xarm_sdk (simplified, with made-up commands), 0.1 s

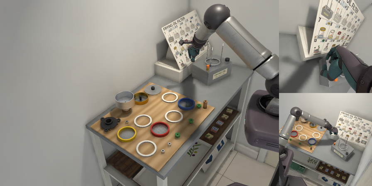R 516 -457 1038, 0 0 -100, 48 -88 1, 9, tips 18 30 106, 18 64 108, 6 43 74, -10 40 66, -22 39 60. Base. Camera 198 854 1769, 39 -71 -59, -90 -42 -8
arm.set_servo_cartesian([515.6, -456.7, 1038.0, 179.6, -0.1, 28.9])
arm.set_gripper_position(79)
arm.move_thumb(17.6, 29.6, 106.4)
arm.move_index(17.9, 64.1, 107.6)
arm.move_middle(6.3, 43.0, 73.7)
arm.move_ring(-9.9, 40.0, 66.0)
arm.move_little(-21.6, 38.7, 59.9)
base.move(0.0, 0.0, 0.0)

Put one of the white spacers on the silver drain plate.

arm.set_servo_cartesian([543.7, -403.8, 1000.5, 179.7, -0.1, 30.9])
arm.set_gripper_position(80)
arm.move_thumb(18.0, 29.9, 106.8)
arm.move_index(17.9, 64.0, 107.5)
arm.move_middle(6.3, 43.3, 73.5)
arm.move_little(-21.4, 38.7, 59.9)
base.move(0.0, 0.1, 0.0)
